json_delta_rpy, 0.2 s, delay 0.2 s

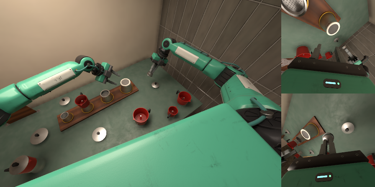R 642 -318 165, 0 46 -89, -19 -87 -46, 7. L 614 -50 204, 1 -60 -80, 61 -63 48, 48. Base. Camera 124 -27 719, 53 -21 -82, -36 -93 0

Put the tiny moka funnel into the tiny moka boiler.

{"right": {"position": {"x": -18.7, "y": 50.0, "z": 25.7}, "rotation": {"roll": 10.9, "pitch": 0.0, "yaw": 0.5}, "grip": 0.00}, "left": {"position": {"x": -18.9, "y": 24.1, "z": 26.6}, "rotation": {"roll": -13.2, "pitch": -0.1, "yaw": -0.4}, "grip": 0.00}}
